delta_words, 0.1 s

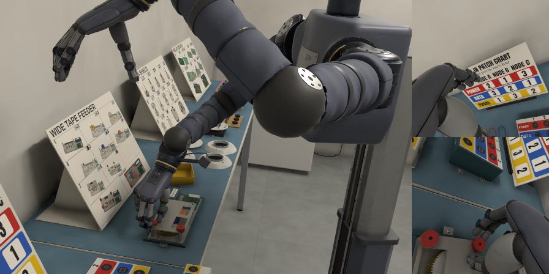R -87 650 1093, 0 100 2, -55 1 -84, 25, tips 15 27 124, 24 67 125, 6 67 125, -10 40 61, -22 40 56. L -168 196 801, 0 100 0, 99 0 10, 96, tips 15 12 123, 21 -106 124, 4 -106 125, -13 -107 122, -28 -104 102. Base. Camera 699, 3 35 94, 100 -7 0

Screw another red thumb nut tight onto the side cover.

R left 2 up 1 tipnear 1 ccw 22 open 1t500500500i500500500m500499500r500499502l500500501 L near 1 tipaway 0 B500500500
